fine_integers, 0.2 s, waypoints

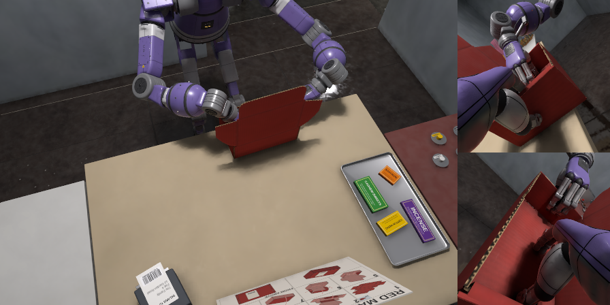R 556 15 817, 18 1 -98, 2 100 1, 75, tips 14 1 124, 18 92 125, 4 91 125, -13 92 122. L 539 185 840, 22 -31 -92, -7 94 -33, 5, tips 16 -40 122, 21 -59 124, 4 -60 125, -12 -63 121. Base. Camera 1242 -225 1889, -50 12 -86, 27 96 -2
55611,1518,81664,243,29599,129,7534,1373,139,12369,1824,9217,12461,429,9129,12502,-1269,9247,12159,53882,18546,84028,-1543,28877,-4816,451,1589,-4008,12207,2108,-5875,12447,373,-6042,12465,-1196,-6341,12084,0,0,0

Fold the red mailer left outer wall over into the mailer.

55444,1349,80497,158,29646,1,7300,1453,296,12396,2083,9127,12514,431,9081,12479,-1263,9175,12150,54138,18430,83171,-1420,27617,-2733,4,1698,-5420,11705,2098,-5480,12347,473,-5547,12265,-1212,-6102,12008,70,45,5
